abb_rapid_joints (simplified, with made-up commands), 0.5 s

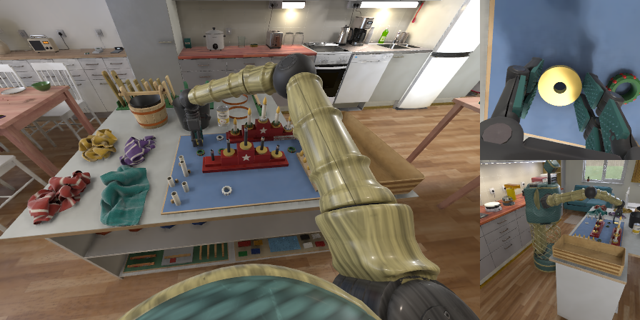R joints 110 17 51 71 -59 -67 -36, 916 -74 35, 0 0 -100, -97 23 0, 53. Torso joints 559. Base. Head -20 43. Camera 129 -29 593, 69 -25 -68, -34 -94 0
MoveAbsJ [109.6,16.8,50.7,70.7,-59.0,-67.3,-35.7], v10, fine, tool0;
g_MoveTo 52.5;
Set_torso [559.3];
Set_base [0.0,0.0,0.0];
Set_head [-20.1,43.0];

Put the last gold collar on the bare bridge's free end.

MoveAbsJ [117.5,22.1,51.1,82.6,-59.0,-68.6,-30.9], v200, fine, tool0;
g_MoveTo 49.6;
Set_torso [558.2];
Set_base [-0.1,0.0,0.0];
